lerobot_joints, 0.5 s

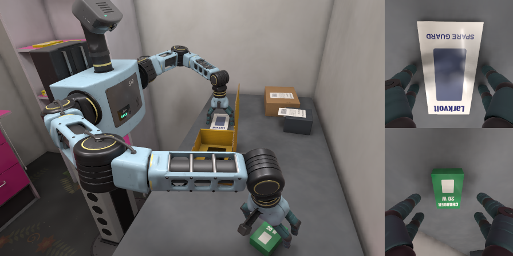R joints 93 38 -100 56 -71 72 46, 637 -260 844, 15 27 -95, -86 52 1, 89, tips 18 -53 131, 19 53 131, -19 53 131, -19 -52 131. L joints 105 80 -117 119 86 -78 -137, 395 337 793, 0 0 -100, 100 7 0, 104, tips 19 60 131, 19 -60 131, -19 -61 131, -19 60 131. Torso joints 583. Base. Camera 593 -657 1342, -29 82 -50, 95 29 -7
{"right_j1.pos": 93.1, "right_j2.pos": 37.7, "right_j3.pos": -99.7, "right_j4.pos": 55.6, "right_j5.pos": -71.0, "right_j6.pos": 72.0, "right_j7.pos": 46.0, "right_grip.pos": 80, "right_thumb_x.pos": 18.2, "right_thumb_y.pos": -52.7, "right_thumb_z.pos": 130.8, "right_index_x.pos": 18.6, "right_index_y.pos": 52.7, "right_index_z.pos": 131.1, "right_middle_x.pos": -18.6, "right_middle_y.pos": 52.7, "right_middle_z.pos": 131.1, "right_ring_x.pos": -18.6, "right_ring_y.pos": -52.2, "right_ring_z.pos": 131.4, "left_j1.pos": 105.2, "left_j2.pos": 80.0, "left_j3.pos": -116.9, "left_j4.pos": 119.3, "left_j5.pos": 86.0, "left_j6.pos": -78.2, "left_j7.pos": -136.7, "left_grip.pos": 93, "left_thumb_x.pos": 18.6, "left_thumb_y.pos": 60.5, "left_thumb_z.pos": 130.7, "left_index_x.pos": 18.6, "left_index_y.pos": -60.0, "left_index_z.pos": 131.2, "left_middle_x.pos": -18.6, "left_middle_y.pos": -60.6, "left_middle_z.pos": 131.3, "left_ring_x.pos": -18.6, "left_ring_y.pos": 60.1, "left_ring_z.pos": 131.2, "t1.pos": 582.6, "forward.pos": 0.0, "left.pos": 0.0, "turn_left.pos": 0.0}

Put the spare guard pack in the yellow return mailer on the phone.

{"right_j1.pos": 93.1, "right_j2.pos": 37.6, "right_j3.pos": -99.7, "right_j4.pos": 55.4, "right_j5.pos": -71.0, "right_j6.pos": 72.0, "right_j7.pos": 46.0, "right_grip.pos": 80, "right_thumb_x.pos": 18.2, "right_thumb_y.pos": -52.8, "right_thumb_z.pos": 130.8, "right_index_x.pos": 18.6, "right_index_y.pos": 52.4, "right_index_z.pos": 131.2, "right_middle_x.pos": -18.6, "right_middle_y.pos": 52.4, "right_middle_z.pos": 131.1, "right_ring_x.pos": -18.6, "right_ring_y.pos": -52.3, "right_ring_z.pos": 131.4, "left_j1.pos": 105.0, "left_j2.pos": 80.1, "left_j3.pos": -117.1, "left_j4.pos": 119.5, "left_j5.pos": 85.5, "left_j6.pos": -77.8, "left_j7.pos": -136.5, "left_grip.pos": 82, "left_thumb_x.pos": 18.6, "left_thumb_y.pos": 53.3, "left_thumb_z.pos": 131.3, "left_index_x.pos": 18.6, "left_index_y.pos": -52.5, "left_index_z.pos": 130.9, "left_middle_x.pos": -18.6, "left_middle_y.pos": -52.3, "left_middle_z.pos": 130.6, "left_ring_x.pos": -18.6, "left_ring_y.pos": 52.8, "left_ring_z.pos": 131.0, "t1.pos": 582.4, "forward.pos": 0.0, "left.pos": -0.1, "turn_left.pos": 0.0}
